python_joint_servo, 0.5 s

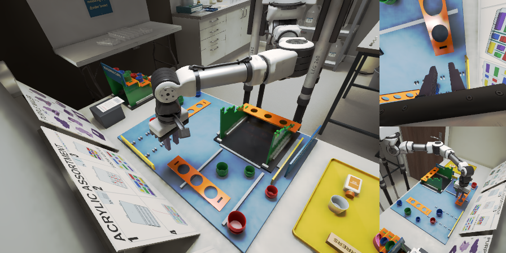R joints -27 94 90 66 -101 -87 58, 871 -101 120, -2 -14 -99, 99 -13 0, 24. Torso joints 671. Base. Camera 1145 234 554, -56 -51 -66, -61 79 -9
arm.servo_j([-0.473, 1.649, 1.576, 1.160, -1.767, -1.525, 1.017])
arm.gripper.move(0.024)
torso.move(0.671)
base.move(0.000, 0.000, 0.000)

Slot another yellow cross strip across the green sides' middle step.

arm.servo_j([-0.069, 1.581, 1.542, 0.588, -1.715, -1.523, 1.190])
